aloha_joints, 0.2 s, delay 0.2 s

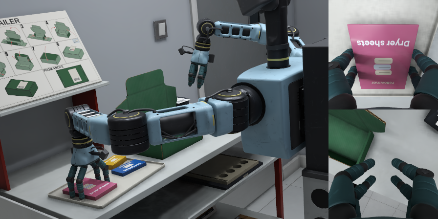R joints 120 51 -99 95 -75 88 -72, 525 -220 1052, 24 11 -97, 43 -90 0, 28, tips 19 -22 131, 19 22 131, -19 22 131, -19 -23 131. L joints 94 69 -96 91 -89 88 118, 487 399 867, -1 0 -100, -11 99 0, 97, tips 19 56 131, 19 -57 131, -19 -57 131, -19 57 131. Torso joints 609. Base. Camera -554 1180 1412, 65 -72 -25, -76 -65 -11
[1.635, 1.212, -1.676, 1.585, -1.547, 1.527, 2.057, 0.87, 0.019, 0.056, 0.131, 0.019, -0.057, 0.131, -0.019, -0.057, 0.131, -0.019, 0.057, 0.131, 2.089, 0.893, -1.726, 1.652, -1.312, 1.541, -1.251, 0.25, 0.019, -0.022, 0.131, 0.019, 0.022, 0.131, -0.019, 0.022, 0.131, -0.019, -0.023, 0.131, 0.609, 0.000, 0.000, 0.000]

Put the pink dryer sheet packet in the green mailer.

[1.635, 1.212, -1.677, 1.584, -1.547, 1.527, 2.057, 0.70, 0.019, 0.041, 0.133, 0.019, -0.035, 0.134, -0.019, -0.035, 0.134, -0.019, 0.036, 0.134, 2.088, 0.892, -1.725, 1.651, -1.311, 1.540, -1.251, 0.26, 0.019, -0.022, 0.131, 0.019, 0.023, 0.131, -0.019, 0.023, 0.131, -0.019, -0.023, 0.131, 0.609, 0.000, 0.000, 0.000]
